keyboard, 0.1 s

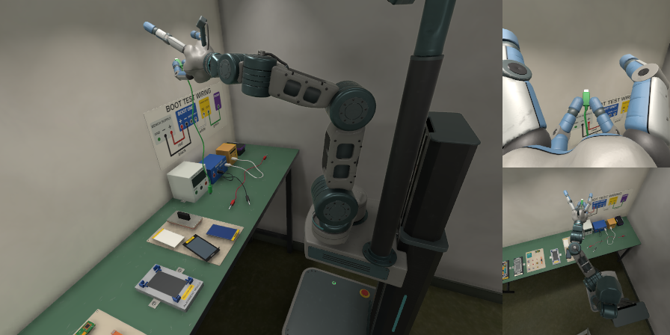R -222 58 819, -69 -8 72, 46 71 52, 128, tips 0 -126 136, 85 0 157, 0 21 159, -21 0 159. Base. Camera 635, -4 49 87, 100 9 0

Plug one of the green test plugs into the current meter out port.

> d7 f4 w14 e3 l1 x2
